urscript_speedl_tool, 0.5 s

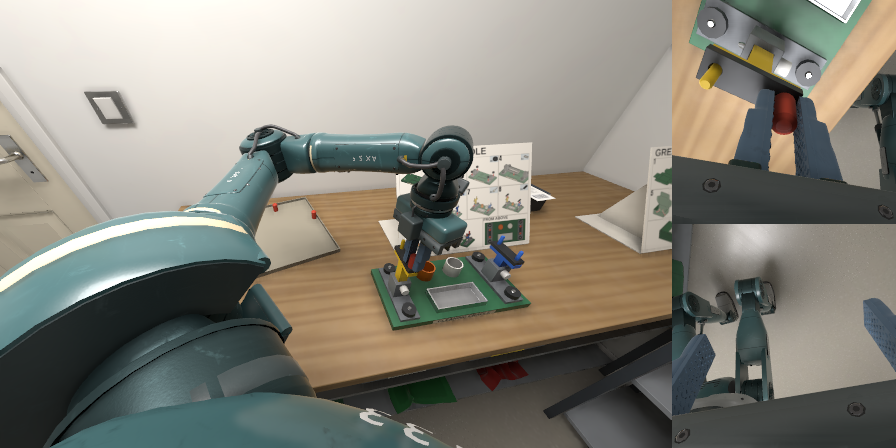R 435 147 -134, 0 100 0, 65 0 -76, 110. L 150 315 301, 0 100 0, 42 0 -91, 16. Base. Head 49 37. Camera 468, 0 60 80, 100 0 0

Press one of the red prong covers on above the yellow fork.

speedl(in_tool([0.000, 0.000, 0.000, 0.00, 0.00, 0.00]), a=5) # right
rq_move(0) # right
speedl(in_tool([0.000, 0.004, -0.014, 0.00, 0.00, 0.00]), a=5) # left
rq_move(190) # left
set_base([0.000, 0.000, 0.000])
set_head([0.00, 0.00])
